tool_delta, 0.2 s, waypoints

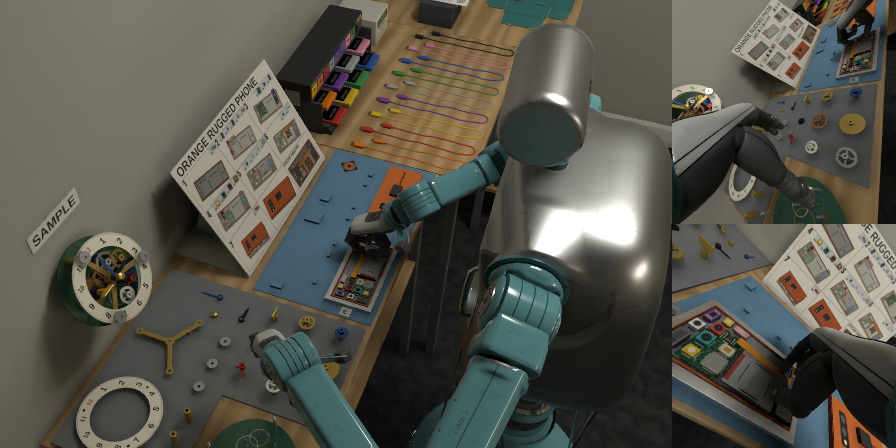R 55 1238 1057, 0 100 0, -90 0 43, 0, tips 17 35 106, 19 55 108, 7 44 66. L -111 1103 668, 0 100 0, 50 0 -87, 96, tips 15 12 123, 21 -106 124, 4 -106 125. Base. Camera 1253, -1 73 68, 100 1 0

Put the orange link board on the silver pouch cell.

R500501500500500496500t500502499i501497498m500500500 L500500500 B500500500
